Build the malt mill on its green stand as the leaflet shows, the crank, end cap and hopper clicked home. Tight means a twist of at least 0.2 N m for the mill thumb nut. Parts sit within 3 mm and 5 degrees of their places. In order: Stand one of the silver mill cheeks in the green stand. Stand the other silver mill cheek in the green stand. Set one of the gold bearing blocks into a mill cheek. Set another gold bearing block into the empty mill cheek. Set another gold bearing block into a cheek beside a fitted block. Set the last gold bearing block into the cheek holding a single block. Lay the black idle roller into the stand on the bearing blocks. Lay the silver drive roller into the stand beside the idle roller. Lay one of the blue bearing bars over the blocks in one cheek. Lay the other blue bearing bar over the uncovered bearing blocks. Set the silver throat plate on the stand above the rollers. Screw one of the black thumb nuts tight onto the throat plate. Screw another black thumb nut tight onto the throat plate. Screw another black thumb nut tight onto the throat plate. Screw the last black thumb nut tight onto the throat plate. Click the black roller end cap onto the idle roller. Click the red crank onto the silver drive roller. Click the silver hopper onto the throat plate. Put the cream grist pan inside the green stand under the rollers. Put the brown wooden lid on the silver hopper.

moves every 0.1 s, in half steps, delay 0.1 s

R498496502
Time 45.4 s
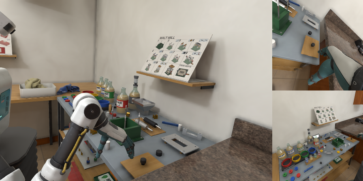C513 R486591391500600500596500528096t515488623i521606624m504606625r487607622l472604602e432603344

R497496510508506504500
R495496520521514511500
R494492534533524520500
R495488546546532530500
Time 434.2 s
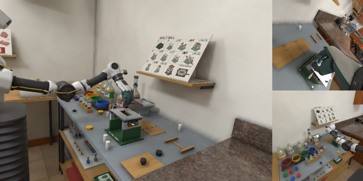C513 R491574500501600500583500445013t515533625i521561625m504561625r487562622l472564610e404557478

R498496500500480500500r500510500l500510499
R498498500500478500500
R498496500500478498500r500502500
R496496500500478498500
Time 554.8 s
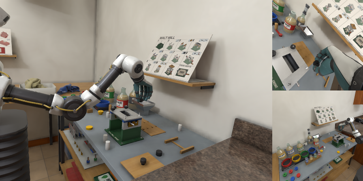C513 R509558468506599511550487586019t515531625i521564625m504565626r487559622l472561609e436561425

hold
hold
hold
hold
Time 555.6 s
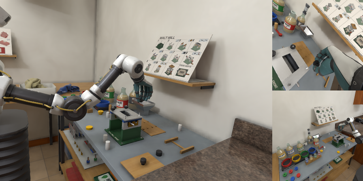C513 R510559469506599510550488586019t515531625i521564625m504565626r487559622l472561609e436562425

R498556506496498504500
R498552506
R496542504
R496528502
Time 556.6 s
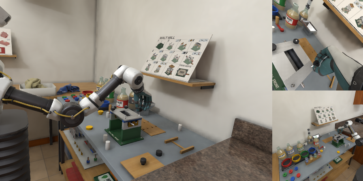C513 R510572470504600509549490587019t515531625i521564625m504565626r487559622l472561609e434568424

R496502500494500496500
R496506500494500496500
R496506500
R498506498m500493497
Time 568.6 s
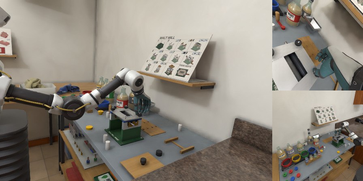C513 R510579479500600500549500587035t513520624i521569625m504570625r487571622l472572609e432563433

R552498463t483506497i500503500m500503500r500502500l500503500
R535498442t478511497
R514498431t474511497
R491498436t466509497
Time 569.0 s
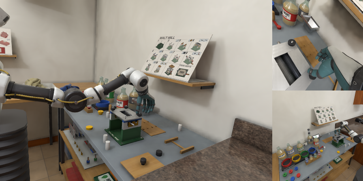C513 R515579477499600501550500586038t531519624i521572625m504572625r487572622l472574609e435559431

R473500451t464502497
R476498465t464494498
R490498470t468487499
Rt472487498
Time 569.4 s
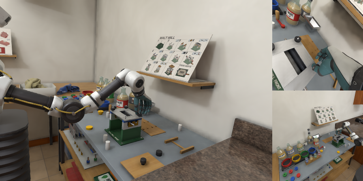C513 R509579472500600500550500587032t514526623i521572625m504573625r487573622l472575609e433568427

Rt495495500
R494496504t512499503
Rt516501503
R492494502500500500500t514502502
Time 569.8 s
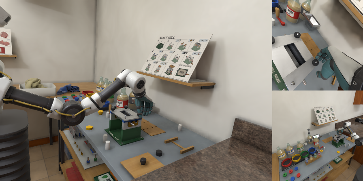C513 R511579470500600500549500587038t503520623i521572625m504573625r487573622l472575609e433567427

R494496500t509501501
R494496502
R492496506
R492496506t501500500
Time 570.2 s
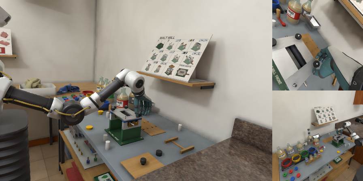C513 R510579470500600500549500587036t514521625i521572625m504573625r487573622l472575609e433567427

hold
R496496500
hold
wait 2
R496494500
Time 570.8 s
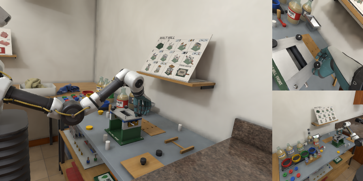C513 R509579471500600500549500587036t515521625i521572625m504573625r487573622l472575609e433568427

R496486500
R496476500
R498468500
R496470500
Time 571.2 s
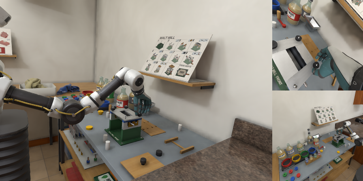C513 R509576471500600500549500587036t515521625i521572625m504573625r487573622l472575609e434566428

R496480500
hold
hold
hold
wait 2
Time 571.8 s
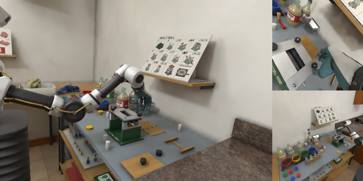C513 R509574471500600500549500587036t515521625i521572625m504573625r487573622l472575609e434565428

R500496498
R502496496
R504496494
hold
hold
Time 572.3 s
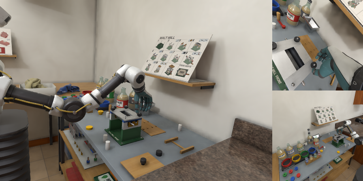C513 R510574470500600500549500587036t515521625i521572625m504573625r487573622l472575609e434564428

hold
Rt500499500i500501500m500501500r500501500l501501500
hold
Rl500501500
R496496500
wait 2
R496506500
R496518500
R496524500
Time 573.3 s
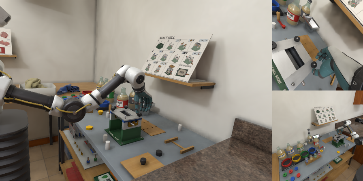C513 R510576470500600500549500587038t515521625i521573625m504573625r487573622l472576609e434565427

R496522500
R496512500
hold
hold
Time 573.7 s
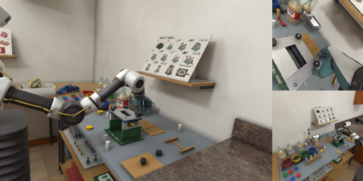C513 R510579470500600500549500587038t515521625i521573625m504573625r487573622l472576609e433568427

R498496500t500506500i500496500m500495500r500494499l500495500
R500496500498502500500
Ri500496500r500494500l500495500
R498494502500506500500t500505500i500496500m500495500r500495500l500495500
R496496500500516500500t500505500i500496500m500495500r500496500l500495500
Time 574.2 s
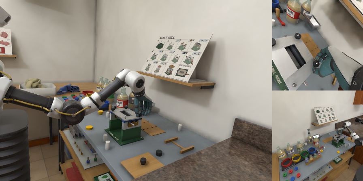C513 R510579470500600499550501586028t515526625i521569625m504569625r487567622l472571609e433567427

R496496500500526500500t501500500i500496500r500495500l500495500
R496496502500534500500i500496500m500495500r500495500l500495500
R498496502500538500500i500495500m500495500r500495500l501495500
R498498500500540500500i500501500m500495500r500495500l501495500
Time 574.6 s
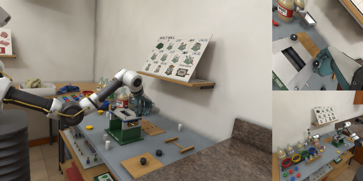C513 R510579470500600500565500576023t515527625i521565625m503563625r487561622l472564609e431570429

R498496498500542500500t501517495i499493498m501497498r500499500l500498500
R496496498500542500500t503533487i499485494m501493496l500499500
R496496500500540498500t504535486i499482494m501492496
R498496502498540498500t504531487i499483494
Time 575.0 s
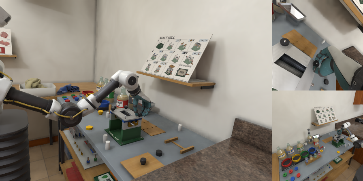C513 R510579470499600500584500555018t514530624i522564625m504562625r487559622l472561609e428573433

R500494502498542500500t505534485i498481493m500490496
R500496502500542500500t506537482i498478491m500489495
R500496502500540500500t507539480i498477490
R500496500500540498500m501489495
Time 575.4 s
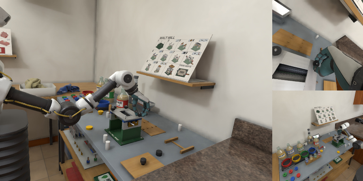C513 R510579470499600500596500529017t514531624i521564625m503561625r487559622l473561609e425573438

R500494500498540500500
R500494500498542500500
R500494500500542500500
R500494500500542498500
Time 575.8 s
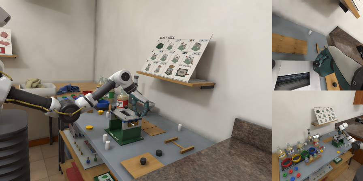C513 R510579470499600500600501502017t515531624i517564625m503561625r487559622l473561609e423571442

R500494500500540498500
R500494500498540500500
R500494500498542500500
R500494500500540500500
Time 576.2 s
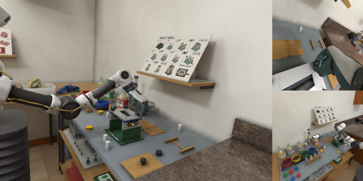C513 R510579470500600500597500478017t515531624i517564625m503561625r487559622l473561609e423568444

R500494498500540500500
R500494498500540500500
R500494498500540500500t504539480i503476490m501490495
R500494498500526498500
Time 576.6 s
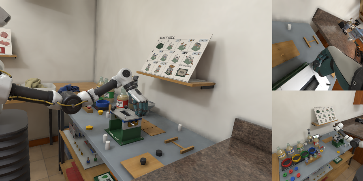C513 R510579470499600500588501452017t515531624i517564625m503561625r487559622l473561609e423562447

hold
Ri496480492
R500494496t507538481i495484494m502488495
hold
Rt509538480i496482492
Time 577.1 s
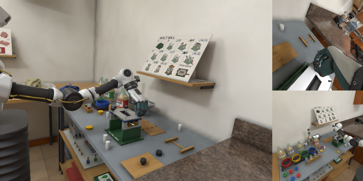C513 R510579471500600500582500442015t512532623i524562625m503563625r487559622l473561609e424559448

hold
R500496498t504521493i498490497m500493498
R498496500500498500500t499500500i501499500m500499500
R498496500500494500500t499498500i501502500m500502500r500502500l500502500
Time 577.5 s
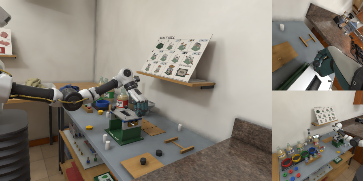C513 R510579471500600500582500442016t513532623i523562625m503563625r487559622l473561609e424559448

R498496500t499496500i501504500m500504500r500505500l500505500
R498496500500494502500t500490499i500511500m500511499r500510500l499513500
R496496502500494502500t501490500i498510501m501510500r500511500l500512500
R496496500500478500500t502494500i497505500m501505500r500509500
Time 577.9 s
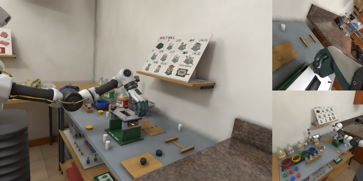C513 R511579470500600500584500445031t513524624i524570625m503570625r487566622l472569609e424560448

R496496498500450500500t502499501
R498496494500426500500
R498496496500410500500
R498496498500404500500
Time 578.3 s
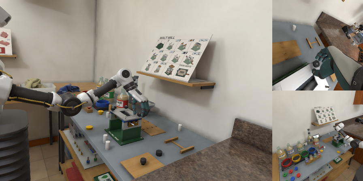C513 R511579470499600500596501472037t514520624i522572625m504573625r487573622l473575609e423566445

R496496502500402500500
R496496502500402500500
R496496500500402500500
R496496498502400500500
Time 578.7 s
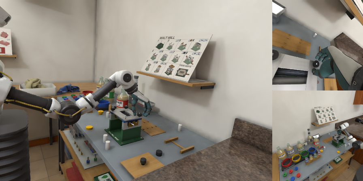C513 R511579470499600499590501543037t515521624i522572625m504572625r487573622l473575609e428572434

R496496498502402500500
R496496500502420500500
R496494500502458500500
hold
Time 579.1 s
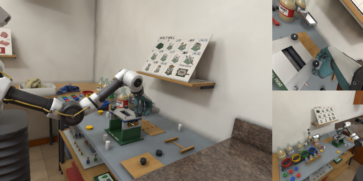C513 R511579470500600499551500586037t515521624i522572625m504572625r487573622l473575609e433567427

hold
hold
R496498500500502500500t500506500i499496500m500495500r500495500l500495500
R496498500500504500500
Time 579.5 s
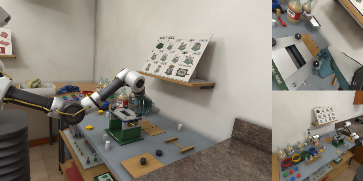C513 R510579470500600500549500587035t515522624i521571625m504572625r487572622l472574609e434567427

R496498500t500506500i500496500m500495500r500495500l500495500
R498496500500506500500t500505500i500496500m500495500r500495500l500495500
R498496500500516500500t500504500i500496500m500495500r500495500l500495500
R496496500500526500500t500504500i500496500m500495500r500495500l500495500
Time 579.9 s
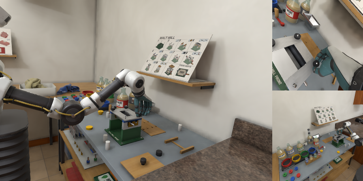C513 R510579470500600500552500585023t515528625i521567625m504566625r487566622l472568609e433567427

R496496502500534500500t500499500i500496500m500495500r500495500l500495500
R496496502500538500500i500501500m500497500r500495500l500495500
R496498502500542500500t503517495i499493498m500496498l500497500
R498496500500542500500t505534486i499485495m500493496
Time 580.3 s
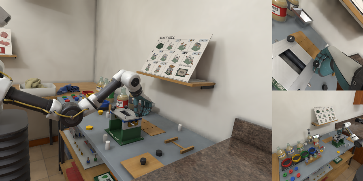C513 R510579470500600500571500571022t514527625i521565625m504562626r487560622l472561609e431570429

R498496500500542500500t507544477i499478491m500489494
R498496502500542498500t508542478m501488494
R498496502498540498500t508541479i499478491m501487494
R500494502498540500500
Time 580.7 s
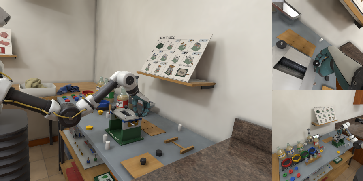C513 R510579470500600501588500548017t512532623i521564625m504563625r487559622l472561609e427573433

R500494502500542500500
R500496500500542500500t510540479
R500496500500542498500
R500494500498542500500
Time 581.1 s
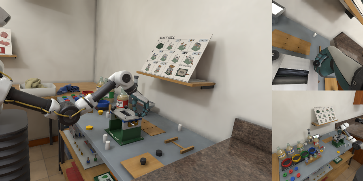C513 R510579470500600501597500523017t511532623i520564625m504563625r487559622l472561609e425573437

R500494500498542500500
R500496500500542500500
R500494498500542498500t512541479
R500494498500540500500
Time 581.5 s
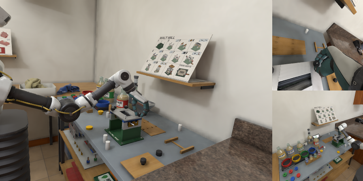C513 R510579470500600501600500495017t510532623i520564625m504563625r487559622l472561609e423571442

R500494498498532500500
R500496498498522500500
R500494498498516500500
R500494498500516500500t514541479
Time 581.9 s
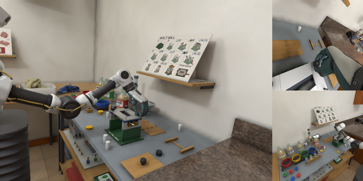C513 R510579470500600500597500476017t510532623i520563625m504563625r487559622l472561609e423568444

R500494498500516500500
R500494498500514500500
R500494498500514500500
R500494498500516500500t515541478
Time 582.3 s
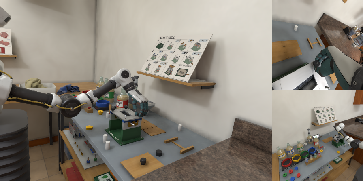C513 R510579470500600500595500468017t510531623i520563625m504563625r487559622l472561609e423566445

R500494498500516500500
R500494496498516500500
R500494496498516500500
R500494498500516500500
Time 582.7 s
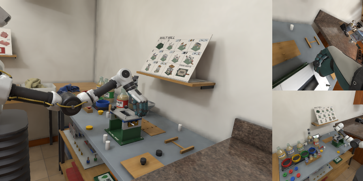C513 R510579470500600500591500458017t511531624i521563625m504563625r487559622l472561609e423564447

R500494498500516500500t516541478
R500494496500514500500
R500494496500514500500
R500494498500516500500
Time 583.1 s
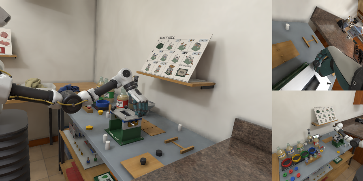C513 R510579470500600500587500450017t511531624i521563625m504563625r487559622l472561609e423562447

R500496498500516500500
R498496500500498500500t517542478m500486494
hold
hold
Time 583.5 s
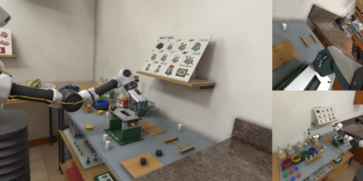C513 R510579470500600500586500448017t512531624i521564625m503563625r487559622l472561609e424561448

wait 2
Rt514535484i499482493m501489495
Rt506514496i500493498m501496498
Rt500499500i500501500m500501500r500501500l500501500
Rt500497500i500503500m500503500r500503500l500503500
Rt501496500i500505500m499505500r500506500l500506500
R496496500500500500500t503491500i500510500m500509500r500510500l500512500
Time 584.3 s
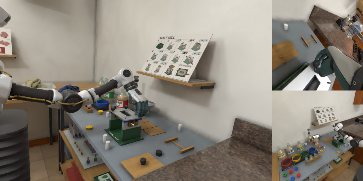C513 R510579470500600500586501449022t511528624i521565625m503564625r487560622l472562609e423561448

Rt504492500i500507500m501506500r500510500
R496492500t503495500i500502500m501503500
R496472500t501500500
R496450500500498500500
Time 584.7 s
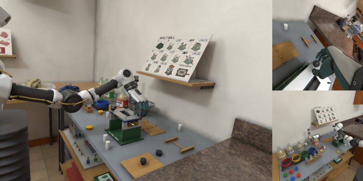C513 R510579470499600500586501449037t515520624i521573625m504572625r487571622l472574609e424560448

R496434508498486502500t500502500
R495432518496470504500
R494422530496452506500
R492414534494440506500
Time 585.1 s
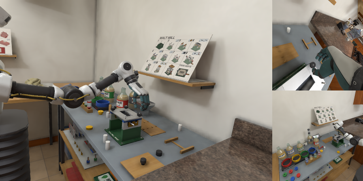C513 R510569472498600499590501457035t515522624i521572625m504572625r487572622l472574609e425555449

R492406534492432502500
R490404533492430498500
R488410529492436494500
R487418525492444492500
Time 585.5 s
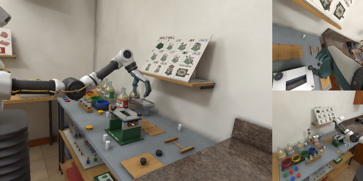C513 R509550479498600492600502504035t515522624i521572625m504572625r487572622l472574609e427543450

R489436519492456494500
R493454512496470494500
R494474506498484496500
hold
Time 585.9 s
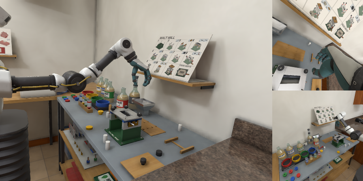C513 R508539482504599488595500530035t515522624i521572625m504572625r487572622l472574609e427538450

R496494500500498500500
hold
hold
B501503503
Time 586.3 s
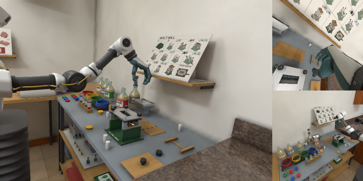C513 R508538482505599488594499533035t515522624i521572625m504572625r487572622l472574609e427537450

B505512510
B511525520
B516537529
B519547537
